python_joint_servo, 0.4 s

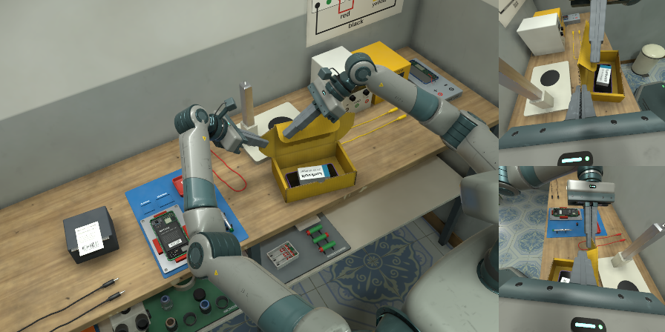R joints 65 33 -43 95 -93 76 -22, 707 -76 186, 24 71 -66, 95 -32 1, 0. L joints 69 10 -36 60 -95 92 -57, 754 -17 148, -6 -74 -67, -100 8 0, 2. Torso joints 614. Base. Camera -54 480 1081, 59 -33 -74, -54 -84 -6
right.servo_j([1.134, 0.569, -0.758, 1.649, -1.629, 1.334, -0.380])
right.gripper.move(0.000)
left.servo_j([1.197, 0.178, -0.622, 1.040, -1.659, 1.610, -0.991])
left.gripper.move(0.002)
torso.move(0.614)
base.move(0.000, 0.000, 0.000)

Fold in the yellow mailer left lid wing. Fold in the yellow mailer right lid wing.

right.servo_j([1.161, 0.584, -0.751, 1.665, -1.607, 1.366, -0.351])
left.servo_j([1.196, 0.180, -0.622, 1.048, -1.662, 1.608, -0.979])
left.gripper.move(0.000)
